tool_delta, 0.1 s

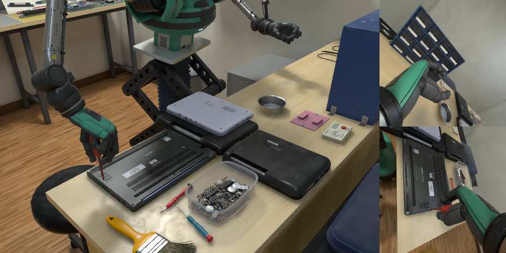R -230 485 672, -14 98 -13, 98 16 11, 10, tips 16 32 124, 24 58 125, 6 56 125, -10 43 56, -22 42 51. L 365 377 1313, -19 2 -98, -98 3 20, 42, tips 15 -18 124, 23 -75 126, 6 -75 125, -10 -40 66, -21 -39 60. Base. Camera 584, -1 51 86, 100 2 0

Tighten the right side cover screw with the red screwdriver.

R500501500495491445491t502516494i499491496m500496498r500500500l500500500 L500500500500500500501t500500500i500500500m500500500r500500500l500500500 B500500500
